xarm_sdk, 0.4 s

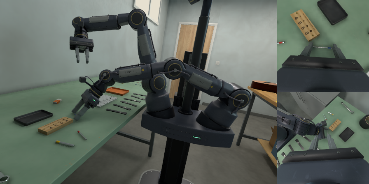R 241 -535 256, 49 43 -76, 67 -74 1, 31. L 334 -500 16, 46 -45 -77, -70 -71 0, 69. Camera 886 -66 331, -93 -25 -26, -28 95 11
right.set_servo_cartesian([240.7, -534.6, 256.4, 179.1, -40.7, 42.7])
right.set_gripper_position(239)
left.set_servo_cartesian([334.2, -500.3, 15.6, 180.0, -40.0, -44.5])
left.set_gripper_position(532)

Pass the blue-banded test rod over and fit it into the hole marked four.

right.set_servo_cartesian([246.9, -534.0, 249.8, 179.1, -40.7, 42.7])
left.set_servo_cartesian([337.3, -498.7, 38.5, 174.8, -39.4, -41.7])
left.set_gripper_position(456)
